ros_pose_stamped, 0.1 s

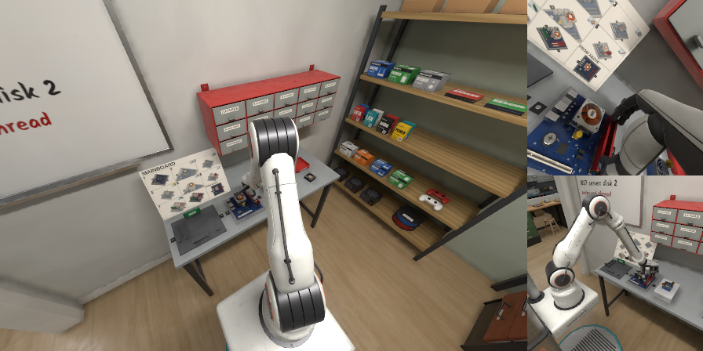R 635 -182 64, 0 -16 -99, 100 -9 1, 82, tips 21 15 176, 34 118 178, 9 118 177, -14 57 94, -30 56 85. Base. Camera 12 113 881, 61 -37 -70, -52 -85 0
pose: {position: {x: 0.6351, y: -0.1824, z: 0.0644}, orientation: {x: 0.736, y: 0.672, z: -0.054, w: 0.057}}
gripper: {position: 0.0819}
thumb: {thumb_x: 0.0209, thumb_y: 0.0147, thumb_z: 0.1764}
index: {index_x: 0.0335, index_y: 0.1179, index_z: 0.1777}
middle: {middle_x: 0.0090, middle_y: 0.1179, middle_z: 0.1772}
ring: {ring_x: -0.0142, ring_y: 0.0573, ring_z: 0.0937}
little: {little_x: -0.0304, little_y: 0.0558, little_z: 0.0847}
base: {forward: 0.0000, left: 0.0000, turn_left: 0.000}

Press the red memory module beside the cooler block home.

pose: {position: {x: 0.6336, y: -0.1822, z: 0.0586}, orientation: {x: 0.736, y: 0.672, z: -0.053, w: 0.058}}
thumb: {thumb_x: 0.0210, thumb_y: 0.0146, thumb_z: 0.1764}
index: {index_x: 0.0335, index_y: 0.1181, index_z: 0.1777}
middle: {middle_x: 0.0090, middle_y: 0.1181, middle_z: 0.1772}
ring: {ring_x: -0.0144, ring_y: 0.0573, ring_z: 0.0939}
little: {little_x: -0.0300, little_y: 0.0558, little_z: 0.0849}
base: {forward: 0.0000, left: -0.0001, turn_left: 0.000}
